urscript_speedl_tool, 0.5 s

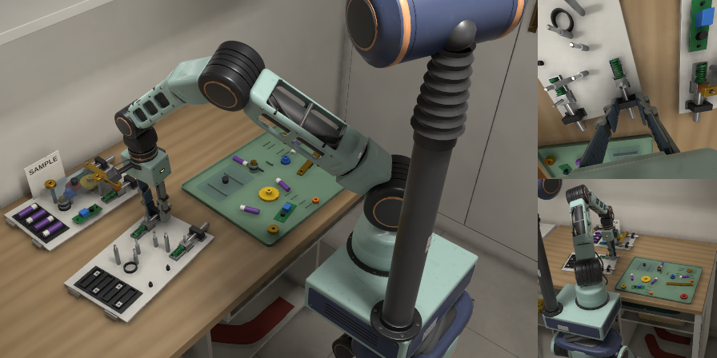R -271 1031 1114, 4 100 6, -82 0 57, 35. Base. Camera 1068, 0 64 77, 100 0 0

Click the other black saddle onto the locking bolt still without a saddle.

speedl(in_tool([0.000, -0.003, -0.006, 0.00, 0.00, 0.00]), a=5)
rq_move(172)
set_base([0.000, 0.000, 0.000])
